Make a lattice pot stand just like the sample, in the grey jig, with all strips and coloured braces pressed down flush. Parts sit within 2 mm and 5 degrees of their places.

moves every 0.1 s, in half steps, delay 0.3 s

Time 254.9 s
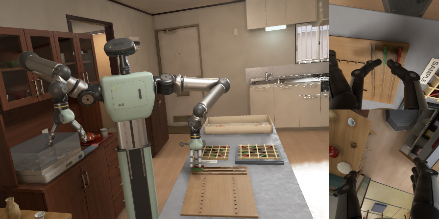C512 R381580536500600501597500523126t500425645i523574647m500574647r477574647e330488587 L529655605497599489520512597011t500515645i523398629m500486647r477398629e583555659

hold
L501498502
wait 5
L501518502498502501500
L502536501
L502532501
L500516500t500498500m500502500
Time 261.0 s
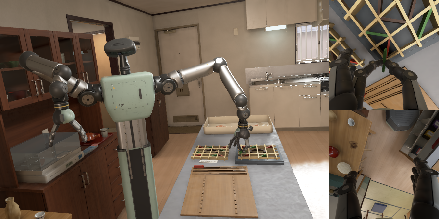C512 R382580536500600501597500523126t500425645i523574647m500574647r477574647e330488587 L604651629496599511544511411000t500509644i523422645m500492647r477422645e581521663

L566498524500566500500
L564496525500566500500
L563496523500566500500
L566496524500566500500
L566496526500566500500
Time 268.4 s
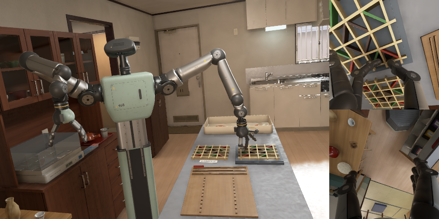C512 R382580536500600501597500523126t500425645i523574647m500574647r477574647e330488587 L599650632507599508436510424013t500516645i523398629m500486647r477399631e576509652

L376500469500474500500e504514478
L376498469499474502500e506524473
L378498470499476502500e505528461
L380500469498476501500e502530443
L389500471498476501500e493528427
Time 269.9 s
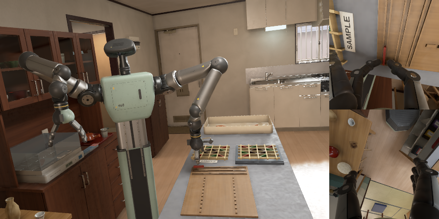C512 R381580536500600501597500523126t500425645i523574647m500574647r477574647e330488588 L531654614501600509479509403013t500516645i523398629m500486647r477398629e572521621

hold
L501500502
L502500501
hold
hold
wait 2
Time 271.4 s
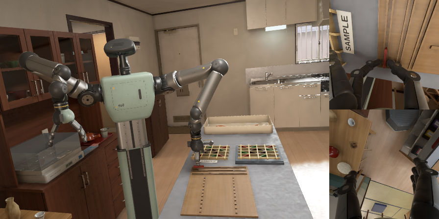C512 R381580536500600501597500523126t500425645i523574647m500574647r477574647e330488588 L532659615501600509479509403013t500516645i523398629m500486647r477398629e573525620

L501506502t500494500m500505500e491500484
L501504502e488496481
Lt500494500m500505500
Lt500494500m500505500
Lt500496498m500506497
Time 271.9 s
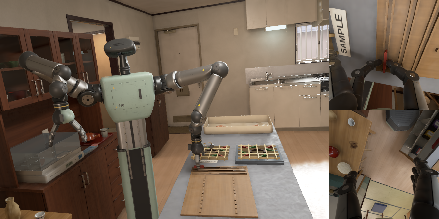C512 R381580536500600501597500523126t500425645i523574647m500574647r477574647e330488587 L532662615501600509479509403005t500512645i523398629m500489647r477398629e571527617

Lt500489494i500503502m500518491r500505504
L499496504t500482489i500506505m500528483r500506505
L499486502t500480488i500508507m500529482r500506505
L502472501t500480489i500506505m500529482r500506505
L518456503500504500500i500505503m500529483r500506505
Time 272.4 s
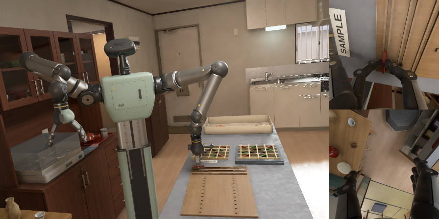C512 R381580536500600501597500523126t500425645i523574647m500574647r477574647e330488588 L532662615501600509479509403000t500509645i523402633m500491646r477401632e571527617

L539448505502508499500i500504503r500507505
L575462506502516499500i500503502r500507504
L607482507500524500500t500481490r500507504
L624494508500528500500r500507504e513478571
L628498509502528499500i500501500r500507504e504480547
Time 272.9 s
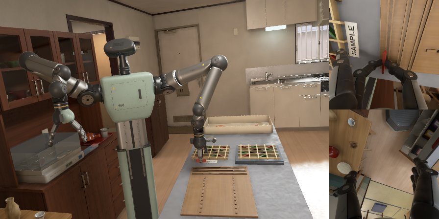C512 R381580536500600501597500523126t500425645i523574647m500574647r477574647e330488588 L541652615502600510472510404000t500509644i523411640m500491646r477410639e574517630

L628498509501528498500r500507504e502484533
L630498509499530498500i500503501e501490523
L628498509499530498500i500505503r500504501
L628498509499530498500i500506503
L628498509500530500500
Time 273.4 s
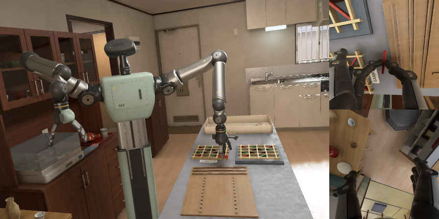C512 R381580536500600501597500523126t500425645i523574647m500574647r477574647e330488587 L576651617504600509448510415000t500509644i523413641m500491646r477420644e576512644

L628498509500530500500
L624498508501528498500i500503501r500500501
L626496508501528496500i500503501
L612496506499526498500
L600498505498524499500
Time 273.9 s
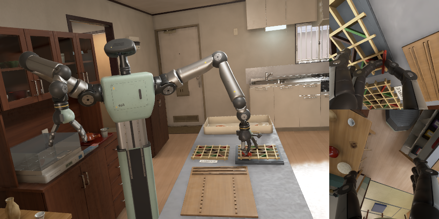C512 R382580536500600501597500523126t500425645i523574647m500574647r477574647e330488587 L612652619507599508426510433000t500509644i523420644m500491646r477422645e578515644

L581500507499520498500
L564504506499514498500
L540510502499508498500
L518514503499504498500
L504508501
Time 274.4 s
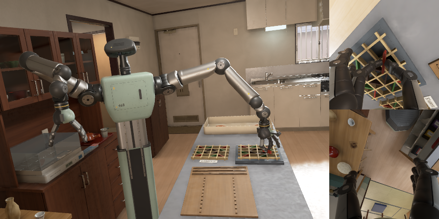C512 R382580536500600501597500523126t500425645i523574647m500574647r477574647e330488588 L638652620508599505414510449000t500509644i523422645m500491646r477422646e580526640

L499500502
hold
hold
hold
hold
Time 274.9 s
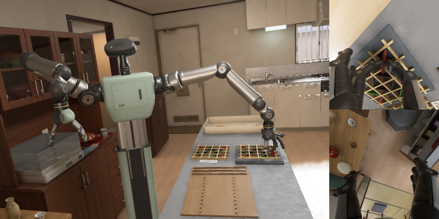C512 R381580536500600501597500523126t500425645i523574647m500574647r477574647e330488588 L641655620509599505414510451000t500509644i523422645m500491646r477422646e580529639

L496496501
hold
L496496501
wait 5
L498498501495502497500
L499500498489502491500
L498502499486502490500
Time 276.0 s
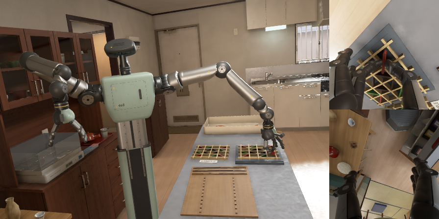C512 R382580536500600501597500523126t500425645i523574647m500574647r477574647e330488588 L641655620509599505414511451000t500509644i523422645m500491646r477422646e580529639

L498506499489502493500
L497508503
L496504501
L497500503
L499502502505500503500
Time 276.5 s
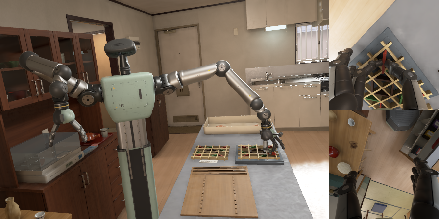C512 R381580536500600501597500523126t500425645i523574647m500574647r477574647e330488588 L641656620515599497414512451000t500509644i523422645m500491646r477422646e581528645

L498504501510500505500
L498506499510500505500
L499508498507498504500
L499508498505500503500
L498508501
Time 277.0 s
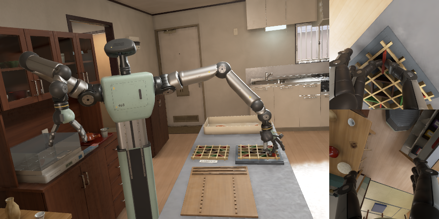C512 R381580536500600501597500523126t500425645i523574647m500574647r477574647e330488587 L641658620513599501413512452000t500509644i523422645m500491646r477422646e581531640

L497508503
L497508503
Lm500530482
hold
hold
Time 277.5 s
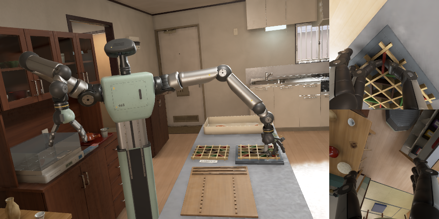C512 R382580536500600501597500523126t500425645i523574647m500574647r477574647e330488588 L641661620511599504413512452000t500509644i523422645m500491646r477422645e581534638

hold
Lt500489495m500518491
L497496503t500499500m500502500
Lt500501500m500499500
hold
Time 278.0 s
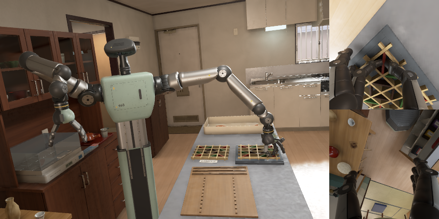C512 R381580536500600501597500523126t500425645i523574647m500574647r477574647e330488588 L641661620511599505413512452000t500509644i523422645m500491646r477422645e581534638

L498498501t500501499m500500499
Lm500500499
Lt500503499m500498499
Lt500503500m500497500
Lt500504500
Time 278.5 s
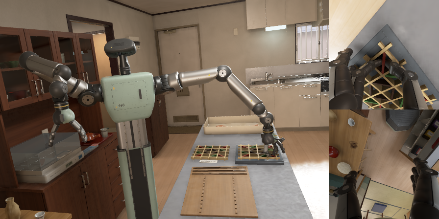C512 R382580536500600501597500523126t500425645i523574647m500574647r477574647e330488588 L641661620511599505413512452004t500511644i523422645m500489646r477422645e581534638

Lm500499500r500499500
L496496501m500501500
L496486501t500503501
L498472501t500503501r500499499
L496452501i500494497r500495497
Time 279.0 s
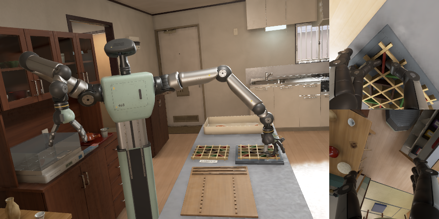C512 R382580536500600501597500523126t500425645i523574647m500574647r477574647e330488587 L641661620511599505413512452008t500513643i523422645m500487646r477422646e581534638

L492436507t500503501i500487493m500497501r500489494
L474422516t500506501i500486492m500493501r500486492
L455418532t500509501i500487492m500490501r500487492e477408522
L435426547t500512500i500489492m500488500
L419440558t500513500i500491493m500488500r500495496
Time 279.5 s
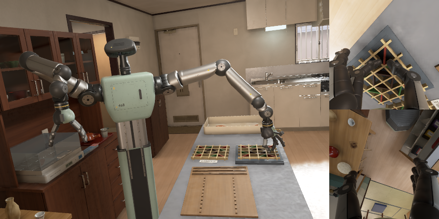C512 R382580536500600501597500523126t500425645i523574647m500574647r477574647e330488588 L639648621511599504413512452014t500517645i523412640m500485646r477411640e579521642

L414454562t500513500i500493494m500488500r500496497
L416464561t500513500m500488500r500496497e469436536
L421472557t500510500i500497498m500490500r500496497e471448536
L431478548r500496496
L443482540r500496496
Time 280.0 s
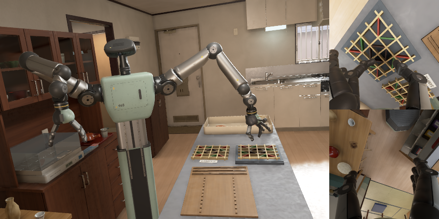C512 R381580536500600501597500523126t500425645i523574647m500574647r477574647e330488587 L618633636512599504413512452047t500533645i523399630m500468647r477403634e570497652

L455484530
L467488523
L479492515
hold
L497498503
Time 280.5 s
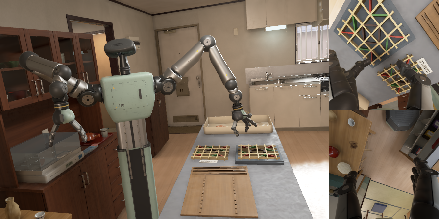C512 R381580536500600501597500523126t500425645i523574647m500574647r477574647e331488587 L603628645511599504413512452059t500539645i523398629m500462647r477403634e563488657

L499498502500498500500
hold
L498498501500500500500
hold
hold
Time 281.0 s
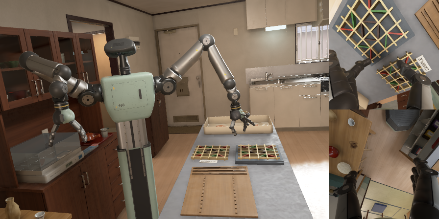C512 R382580536500600501597500523126t500425645i523574647m500574647r477574647e330488587 L603628646511599504413512452059t500539645i523398629m500462647r477403634e563487658

hold
hold
hold
hold
hold
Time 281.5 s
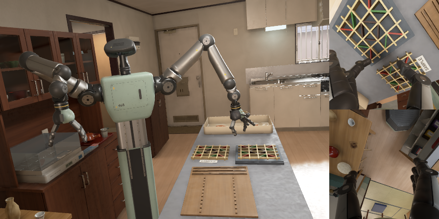C512 R381580536500600501597500523126t500425645i523574647m500574647r477574647e330488587 L603628646511599504413512452059t500539645i523398629m500462647r477403634e563487658

hold
hold
hold
hold
hold
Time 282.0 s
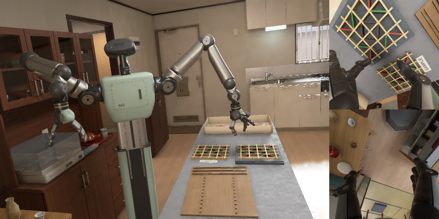C512 R381580536500600501597500523126t500425645i523574647m500574647r477574647e330488587 L603628646511599504413512452059t500539645i523398629m500462647r477403634e563487658

done
